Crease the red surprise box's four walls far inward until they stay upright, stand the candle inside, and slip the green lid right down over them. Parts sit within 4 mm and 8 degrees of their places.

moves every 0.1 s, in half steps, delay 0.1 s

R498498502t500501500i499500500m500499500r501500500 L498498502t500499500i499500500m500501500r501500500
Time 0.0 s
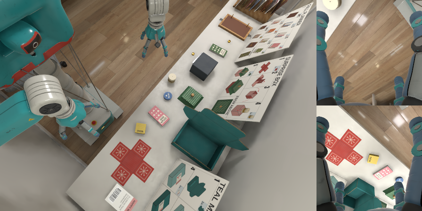C569 R441640286500600500563500578126t500427623i572500623m500572623r428500623e378610261 L503654383500600500438501422126t500573623i573500623m500427623r427500623e482616450

R505506513500502498500t500509500i491500500m500491500r509500500e502496500 L490498491500486500500t500491500i491500500m500509500r509500500e501496494
R514518530499504494500t500512500i488500500m500488500r512500500e505488505 L475498476500464502500t500488500i488500500m500512500r512500500e507488487
R520526539500506492500t500511500i489500500m500489500r511500500e508484508 L465496465499450504500t500489500i489500500m500511500r511500500e509492477
R519530541500508492500t500508499i490500499m500490499r510500499e510494510 L461496462497446505500t500492500i489500500m500511500r511500500e508500475
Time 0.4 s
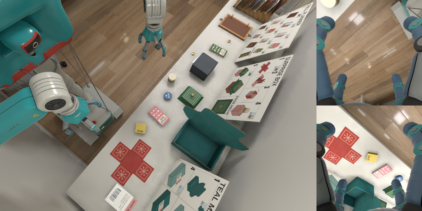C569 R443643291503600500565498576112t500437624i562500624m500562624r438500624e378609262 L500654380499600500453500412112t500563623i563500624m500437624r437500624e483615449

R517532541500508492500t500506500i489500500m500489500r511500500e513514515 L462498461497446503500t500494500i489500500m500511500r511500500e508496473
R516536538500508492500t500505500i489500500m500489500r511500500 L461498462499446504500t500495500i489500500m500511500r511500500e508492475
R511542533500510490500t500505500i488500500m500488500r512500500 L461498462499444506500t500495500i489500500m500511500r511500500e506502473
R505546530501510488500t500507500i489500500m500489500r511500500 L461498462497444503500t500494500i489500500m500511500r511500500e505512470
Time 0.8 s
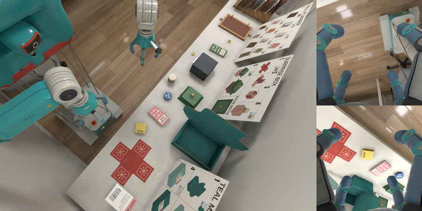C569 R448651299509600499569494572092t500445623i550500623m500550623r450500623e381611264 L492654371497600498492498400092t500555624i551500623m500449623r449500623e484614443

R502548529499510487500t500508500i489500500m500489500r511500500 L461496462497446503500t500492500i489500500m500511500r511500500
R498548526499510487500t500509500i488500500m500488500r512500500 L461498462499446504500t500491500i488500500m500512500r512500500
R497548522501510488500t500508500i488500500m500488500r512500500 L461498462499446504500t500491500i488500500m500512500r512500500
R498550520501510488500t500509500i487500500m500488500r512500500 L461498462497444503500t500492500i488500500m500512500r512500500
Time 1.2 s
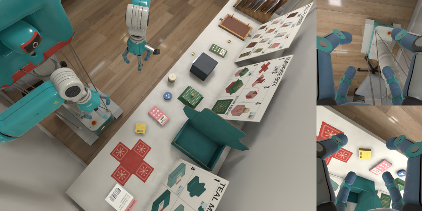C569 R448662305518598498574488566069t500455623i537500624m500537624r463500624e380618265 L483654362495600495533497406070t500546624i538500624m500462624r462500624e485616436

R497550522501510488500t500512500i487500500m500487500r513500500 L461498462497444505500t500489500i487500500m500513500r513500500
R497550524499510487500t500512500i487500500m500487500r513500500 L461498462499446506500t500488500i487500500m500513500r513500500
R496536518500508492500t500512500i487500500m500487500r513500500 L461498462499446504500t500487499i487500499m500513499r513500499
R496514507t500513499i494500499m500494499r506500499 L461498462499444504500t500487499i493500499m500507499r507500499
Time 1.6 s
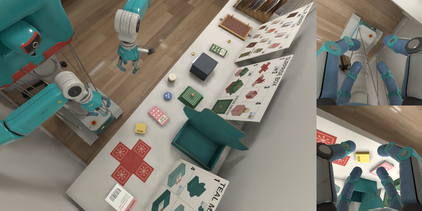C569 R448674309526596496577481561042t500468623i523500624m500523624r477500624e378627266 L475655353495599491569497428043t500533624i524500624m500476624r476500624e486619428

Rt500513499i493500499m500493499r507500499 L461498462497444503500t500487500i494500500m500506500r506500500
Rt500512500 L461498462497446503500t500488500i495500500m500505500r505500500
Rt500502499i492500497m500492497r508500497 L461498464499446504500t500498499i494500498m500506498r506500498
Rt500510494i479500489m500479489r521500489 L461498464499446504500t500489494i479500489m500521489r521500489
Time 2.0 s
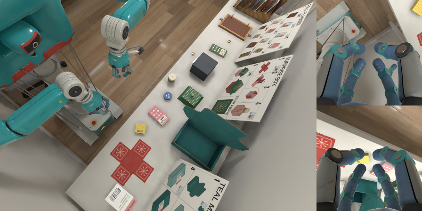C569 R448675310527596496578481560019t500483623i515500623m500515623r485500623e378628266 L467655345497599487593498462020t500518623i516500623m500484623r484500623e486621419

Rt500503499i497500499m500497499r503500499 L471498473499460504500t500496499i494500498m500506498r506500498
R500498502t500511496i490500494m500490494r510500494 L486496489500482502500t500488495i487500493m500513493r513500493
Rt500514493i483500488m500482487r517500488 Lt500485492i482500487m500519486r518500487
Rt500496502i504500502m500504502r496500502 Lt500503502i504500502m500497502r496500502
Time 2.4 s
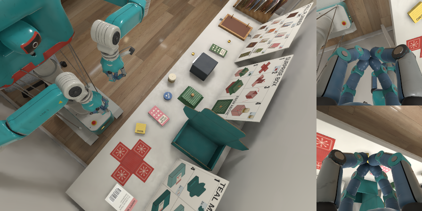C569 R448675309527596496578481560004t500490619i506500619m500508619r494500619e378628266 L463655340498599487599500485003t500510619i506500619m500493620r494500619e485622412

Rt500495503i504500503m500502502r496500503 L500498502498500500500t500506504i509500504m500493503r491500504
Rt500493504i508500505m500507504r492500505 Lm500493503
R498496502t500501500i499500500m500498499r501500500 Lm500495502
R498494502t500499501i505500502m500504502r495500502
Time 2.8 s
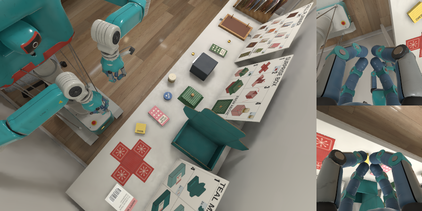C569 R448675310527596496578481560012t500486622i511500622m500511622r489500622e378628266 L463655340498599486599500485013t500514623i513500622m500487622r487500622e485622413

Rt500500501 Li501500501m500499501r499500501
hold
Rr498500501
hold
hold
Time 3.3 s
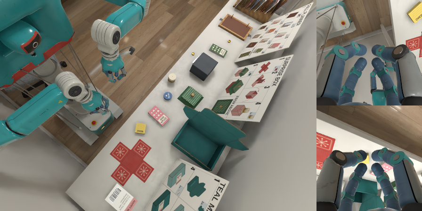C569 R448674310527596496578481560015t500486623i514500623m500514623r486500623e378628266 L463655340498599486599500485015t500514623i514500623m500486623r486500623e485622413

Re495534511
Re490566524
Re490574535
Re491570541
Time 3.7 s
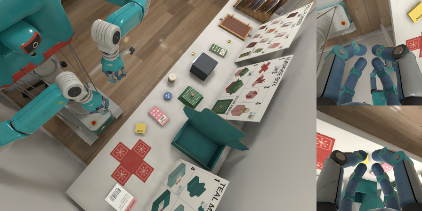C569 R448674309527596496578481560015t500486623i514500623m500514623r486500623e377635269 L463655340498599486599500485015t500514623i514500623m500486623r486500623e485622413

Re491566547
R500496502498500498500e492560552
Re494552552
hold
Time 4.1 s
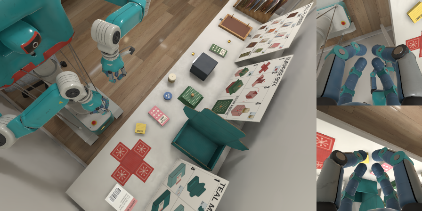C569 R448674309527596496578480560015t500486623i514500623m500514623r486500623e375649279 L463655340498599486599500485015t500514623i514500623m500486623r486500623e485622413

Re499510512
hold
R498498502
hold
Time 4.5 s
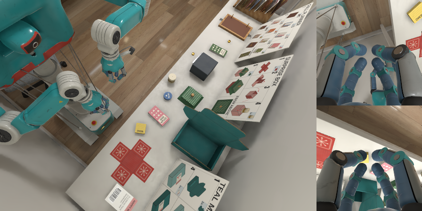C569 R448674310527596496578480560015t500486623i514500623m500514623r486500623e374653283 L463655340498599486599500485015t500514623i514500623m500486623r486500623e485622413

Le502492500
Le507466506
Le510440509
Le508432508
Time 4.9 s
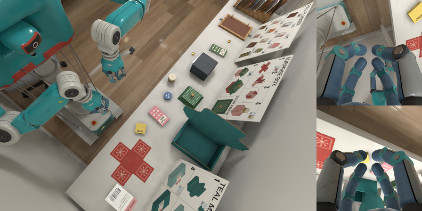C569 R448674310527596496578480560015t500486623i514500623m500514623r486500623e374653283 L463655340498599486599500485015t500514623i514500623m500486623r486500623e485619413

Le505434505
L500496502500500500500e503430505
L500498502e498434500
Le496436499
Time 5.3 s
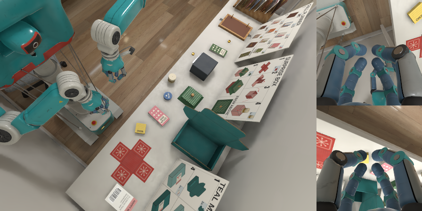C569 R448674310527596496578480560015t500486623i514500623m500514623r486500623e374654283 L463655340498599486599500485015t500514623i514500623m500486623r486500623e487604415

Le493436496
Le489436493
L500496502e487440493
L502496502e489454495
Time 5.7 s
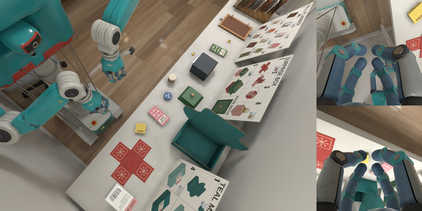C569 R448674310527596496578480560015t500486623i514500623m500514623r486500623e374653283 L463655340498599486599500485015t500514623i514500623m500486623r486500623e485590415

hold
hold
hold
B501500503
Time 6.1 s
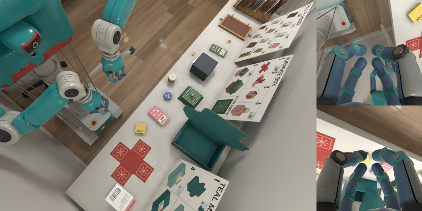C569 R448674310527596496578480560015t500486623i514500623m500514623r486500623e374653283 L463655340497599486599500485015t500514623i514500623m500486623r486500623e484584414

B503500509
B506500519
B510501528
R500498502 B513502535
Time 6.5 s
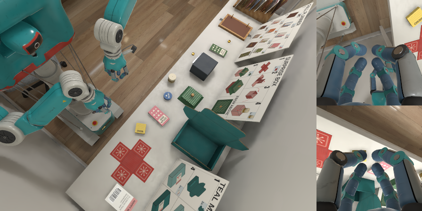C569 R453674312528596497574480564015t500486623i514500623m500514623r486500623e381653282 L466655343498599486599500490015t500514623i514500623m500486623r486500623e484584418

L502498500500498500500 B515503541
R502498500 B518505546
L500498502 B521506549
B523509547
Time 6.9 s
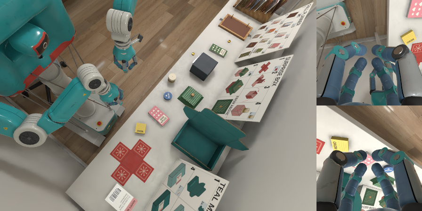C569 R466674322528596502564480574015t500486623i514500623m500514623r486500623e396653281 L474655355501599486600500506015t500514623i514500623m500486623r486500623e481584429

B525510546
B527512550
R500498502 B528514553
B529517556
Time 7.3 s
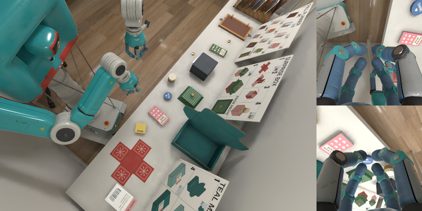C569 R483674338527596507547480586015t500486623i514500623m500514623r486500623e423653284 L485655372504599486596500526015t500514623i514500623m500486623r486500623e475584446

B531519557
R500498500 B532521558
L500498502 B534523559
B534525559
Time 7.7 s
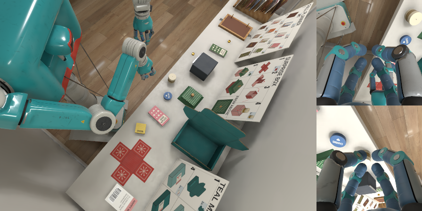C569 R499674360524596513525480595015t500486623i514500623m500514623r486500623e453653293 L492655393507599487587500548015t500514623i514500623m500486623r486500623e465584463

B534527557
B533530553
B531532550
B528534546
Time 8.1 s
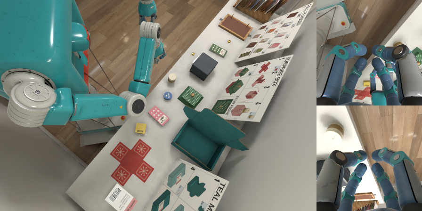C569 R510674385520596519503480598015t500486623i514500623m500514623r486500623e481653309 L496655416510599489574500567015t500514623i514500623m500486623r486500623e453584477

B526536540
B524538534
B521539528
B518541521
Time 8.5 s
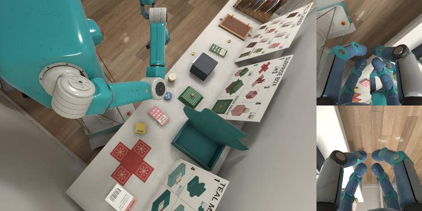C569 R515674408516596522483480597015t500486623i514500623m500514623r486500623e505653330 L495655435511599491559500581015t500514623i514500623m500486623r486500623e439584488

B514542513
B511543505
B507545497
L498496498 B503546490
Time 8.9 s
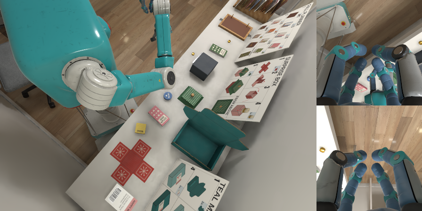C569 R517675418514596524475480595015t500486623i514500623m500514623r486500623e512653339 L495655443512599492552500585015t500514623i514500623m500486623r486500623e435584491

B500546483
B498546479
R501498496 B497545483
R500498498 B497544490
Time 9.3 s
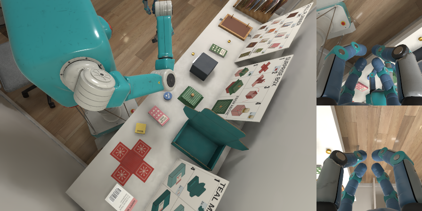C569 R520675413516596523480480596015t500486623i514500623m500514623r486500623e512653335 L499655440512599492556500583015t500514623i514500623m500486623r486500623e441584491

B497543482
B496543471
L499496494502502500500 B496541470
L500498498 B496539473
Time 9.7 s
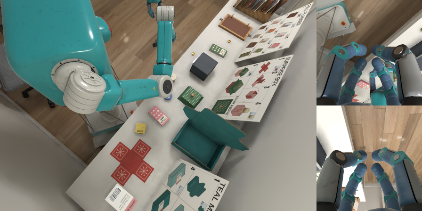C569 R523674405518596522488480597015t500486623i514500623m500514623r486500623e508653328 L504655433511599491564500577015t500514623i514500623m500486623r486500623e451584489

B496538459
B496537453
R501498496500502500500 B496534455
R500498500 L500498500 B497532449
